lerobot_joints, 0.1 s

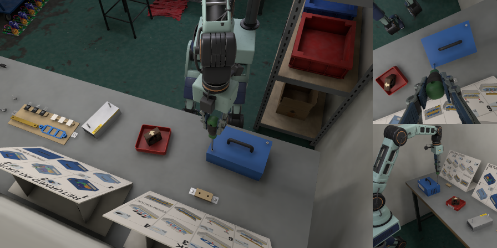R joints 7 29 16 72 -8 79 29, 584 39 246, 1 1 -100, 34 94 1, 30. Torso joints 280. Base. Camera 976 63 875, -52 -14 -84, -18 98 -5
{"j1.pos": 6.6, "j2.pos": 29.3, "j3.pos": 16.3, "j4.pos": 71.7, "j5.pos": -7.6, "j6.pos": 79.5, "j7.pos": 28.7, "grip.pos": 22, "t1.pos": 279.9, "forward.pos": 0.0, "left.pos": 0.0, "turn_left.pos": 0.0}

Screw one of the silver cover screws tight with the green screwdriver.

{"j1.pos": 2.9, "j2.pos": 29.1, "j3.pos": 10.2, "j4.pos": 72.0, "j5.pos": -4.7, "j6.pos": 79.0, "j7.pos": 55.4, "grip.pos": 0, "t1.pos": 279.7, "forward.pos": -0.1, "left.pos": -0.2, "turn_left.pos": 0.0}
